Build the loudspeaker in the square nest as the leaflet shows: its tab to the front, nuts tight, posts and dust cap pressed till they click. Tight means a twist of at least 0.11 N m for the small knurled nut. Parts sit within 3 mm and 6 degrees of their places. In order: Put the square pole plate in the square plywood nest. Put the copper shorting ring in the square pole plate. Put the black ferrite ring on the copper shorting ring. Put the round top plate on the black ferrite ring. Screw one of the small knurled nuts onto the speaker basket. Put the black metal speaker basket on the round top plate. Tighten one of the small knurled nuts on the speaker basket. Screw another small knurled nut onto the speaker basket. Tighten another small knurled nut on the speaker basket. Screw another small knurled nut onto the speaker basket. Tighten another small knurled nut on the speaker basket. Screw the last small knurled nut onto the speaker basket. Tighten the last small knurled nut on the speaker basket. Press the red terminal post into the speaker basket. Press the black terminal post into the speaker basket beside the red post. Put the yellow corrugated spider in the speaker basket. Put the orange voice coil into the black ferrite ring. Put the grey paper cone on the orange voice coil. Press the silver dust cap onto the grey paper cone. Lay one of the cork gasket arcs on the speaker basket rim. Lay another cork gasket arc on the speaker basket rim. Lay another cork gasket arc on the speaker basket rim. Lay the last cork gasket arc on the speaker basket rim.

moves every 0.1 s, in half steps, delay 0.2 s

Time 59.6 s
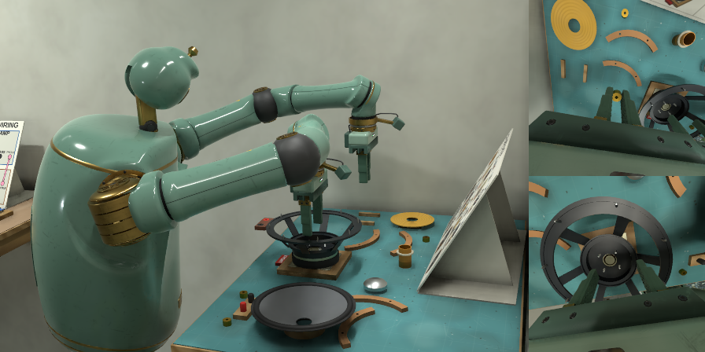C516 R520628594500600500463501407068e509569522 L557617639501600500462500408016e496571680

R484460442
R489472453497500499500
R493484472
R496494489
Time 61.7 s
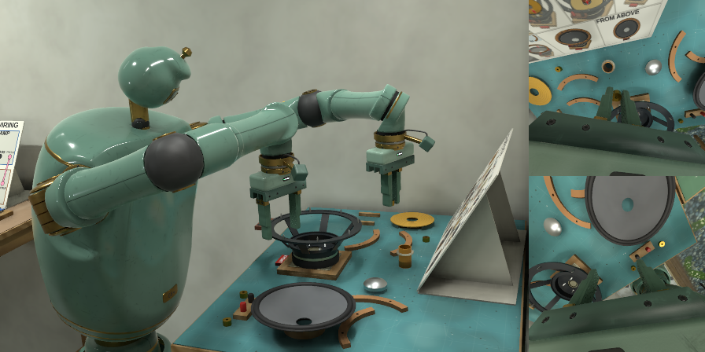C516 R501618554500600499424500435068e458562496 L564617587501600500423500436016e529571651

B499505487
hold
R497502499
hold
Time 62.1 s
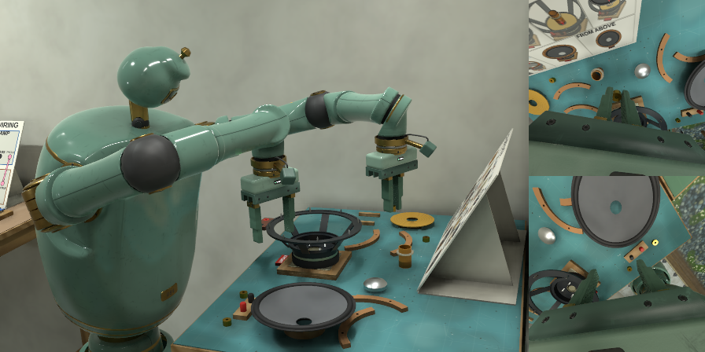C516 R498618552500600499420500440068e452562496 L563617581501600499420500440016e532571647

hold
hold
hold
L491484505500492500500
L479472512500480500500
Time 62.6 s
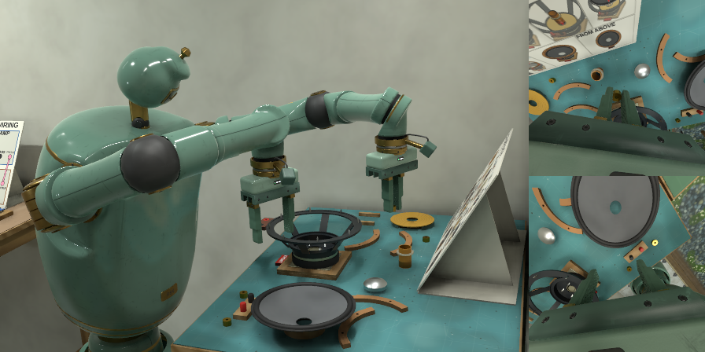C516 R498618552500600499420500440068e452562496 L563617581501600499420500440016e532571647

L454492525500454500500
L430522539500428500500
L419540548501412502500
L415544548499410503500
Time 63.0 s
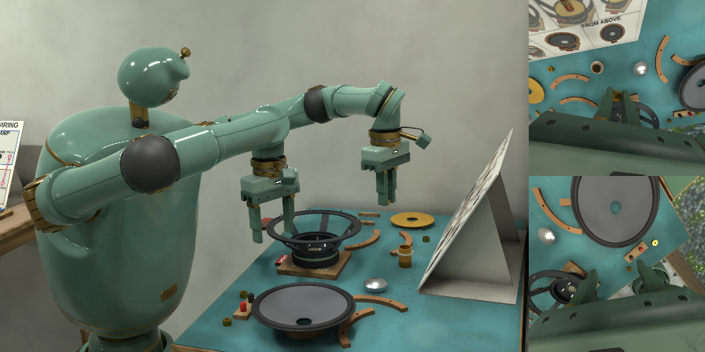C516 R498618552500600499420500439068e452562496 L557614585502600499436501423016e531567655

L415550548499412503500
L420554545499416503500
L432564538500428504500
L444570531501442502500
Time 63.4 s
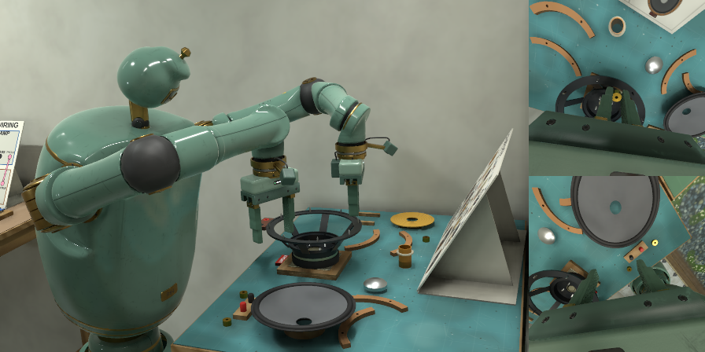C516 R498618552500600499420500439068e452562496 L540624595502600499495499400016e528565668

L459562522501458502500
L471544515500472500500
L485524509500486500500
hold
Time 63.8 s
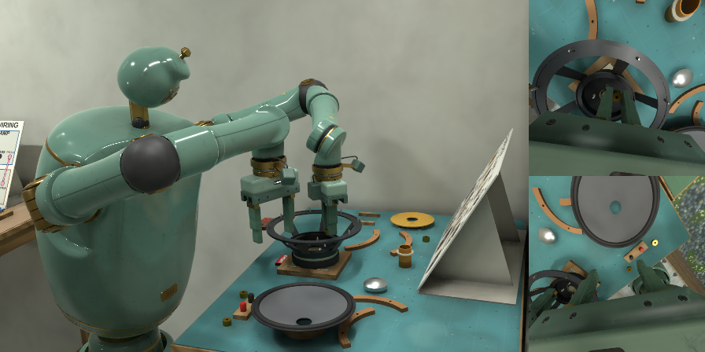C516 R498618552500600499420500439068e452562496 L529638601501600500535499406016e528568672

hold
L500502500500500500500
hold
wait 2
L498504508
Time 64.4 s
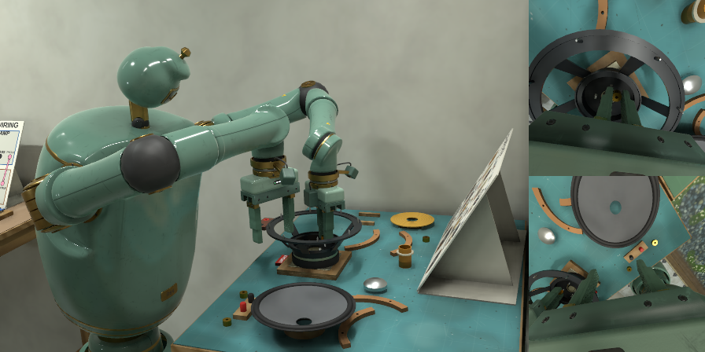C516 R498618552500600499420500439068e453562496 L528639601501600499537499407016e528568672

L498510515500498500500
L498512515
L499512510
L499510505
L499510503
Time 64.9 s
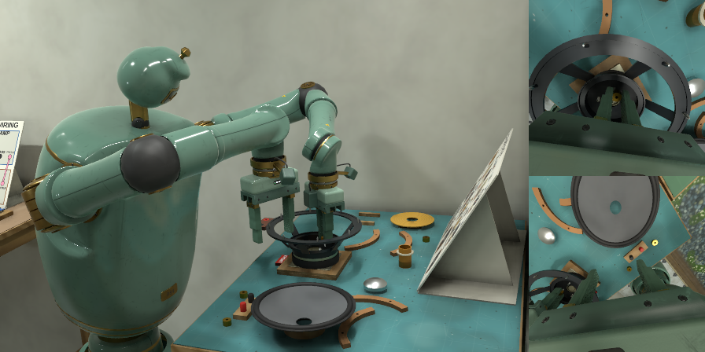C516 R498618552500600499420500439068e453562496 L528640604501600499537499407016e527570675

hold
hold
L499502498
hold
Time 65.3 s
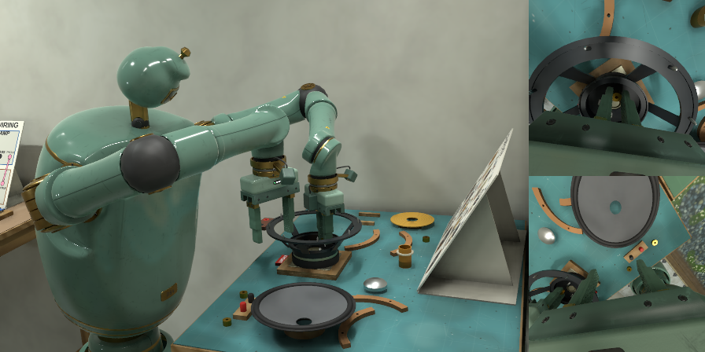C516 R498618552500600499420500439068e453562496 L528642604501600500537499407016e527570675

hold
L498506501
L498510501
L500510500
L500504500500506500500
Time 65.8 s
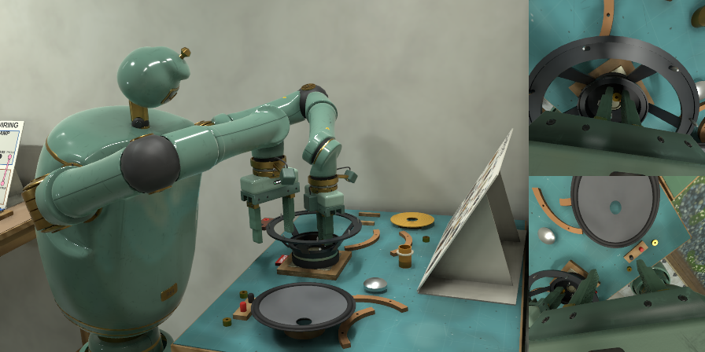C516 R498618552500600499420500439068e453562496 L528643604501600500537499407016e527571675

L499502498500546500500
L501502497498590501500
L500502496498612501500
L500502496499616498500
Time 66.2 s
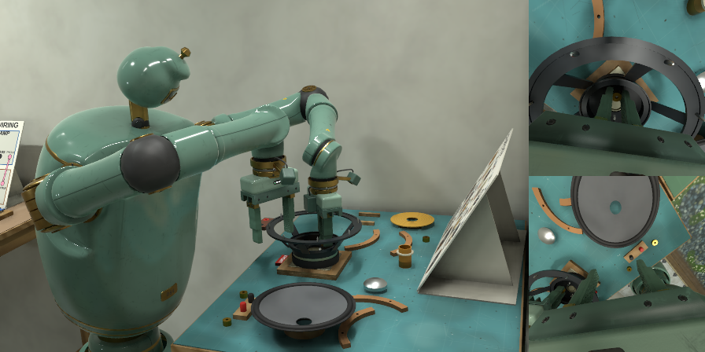C516 R498618552500600499420500439068e453562496 L528643604500600499495499400016e528573675

L498502497499614498500
L498502497497616499500
L498502497498614501500
L498502497500614500500
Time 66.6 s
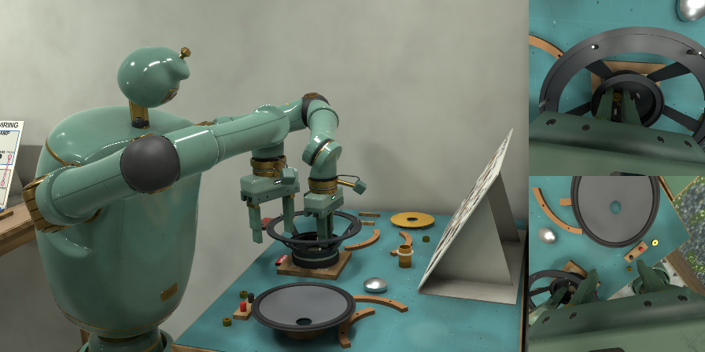C516 R498618552500600499420500439068e453562496 L528643603501600499430500428016e528578676

L498502497499614498500
L496502498497614499500
L497502499498616501500
L497502499500614500500
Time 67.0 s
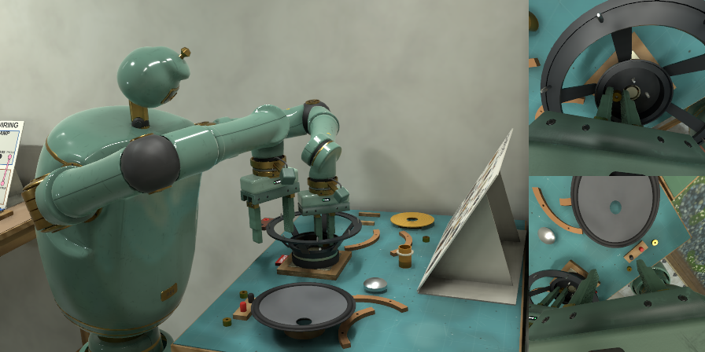C516 R498618552500600499420500439068e453562496 L528643603500600499401501513016e529583676

L497502499499614498500
L497502499499614498500
L497502499500616500500
L498502501500614500500
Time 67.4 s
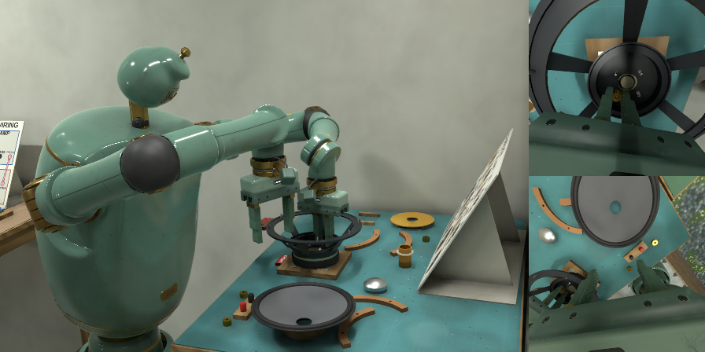C516 R498618552500600499420500439068e453562496 L527643604501600500442501582016e529587677

L498502501498614501500
L498502501498614501500
L500502500497616499500
L500502500499614498500e498514501
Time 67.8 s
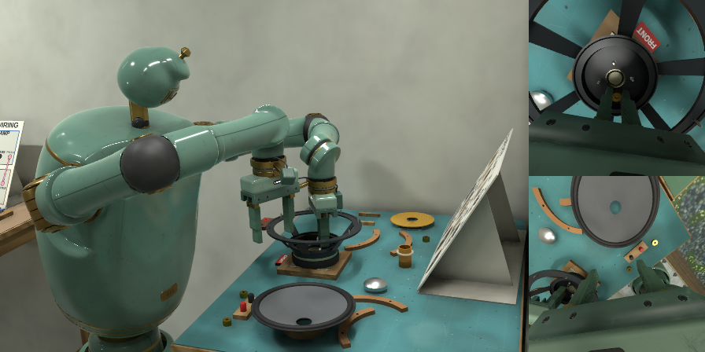C516 R498618552500600499420500439068e452562496 L527643604500600500522500598016e529592677

L500502500499614498500
L501502502500614500500
L501502502500614500500
L502502499500614500500
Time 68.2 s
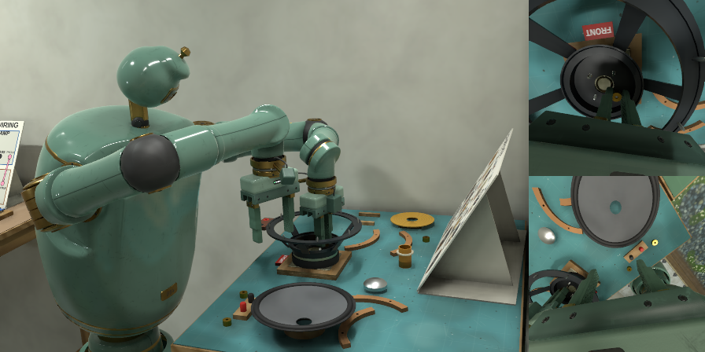C516 R498618552500600499420500439068e452562496 L527643604501600500581500559016e528595677

L502502499500614500500
L502502499498614501500
L502502499498614501500
L502502499499608498500
